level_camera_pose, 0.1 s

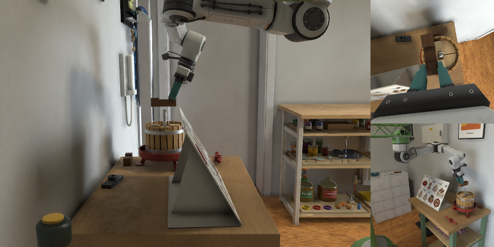R -50 116 1349, -39 92 1, 3 0 100, 29. Base. Camera 410, 0 17 99, 100 1 0
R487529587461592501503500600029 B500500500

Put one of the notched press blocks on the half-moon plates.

R487532587460592501503500600000
